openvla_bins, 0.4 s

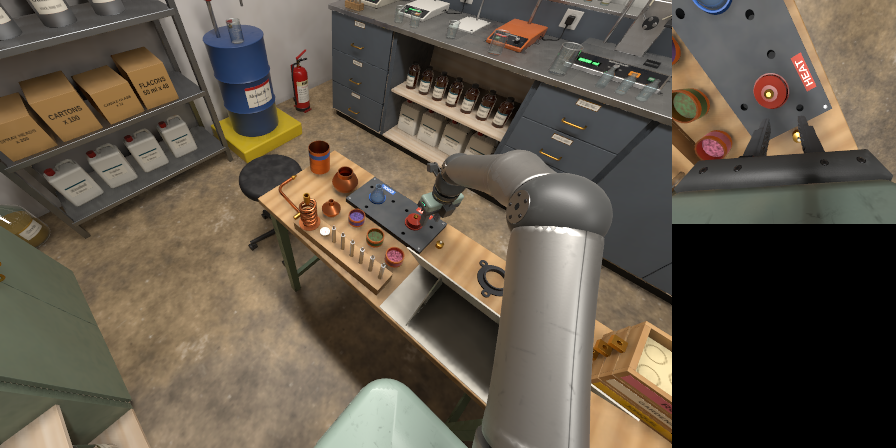R 291 -14 869, -2 53 85, 94 -28 20, 38. Base. Head 46 53. Camera 766, 0 -60 -80

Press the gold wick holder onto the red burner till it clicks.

158 166 128 115 123 114 88 128 128 128 128 128
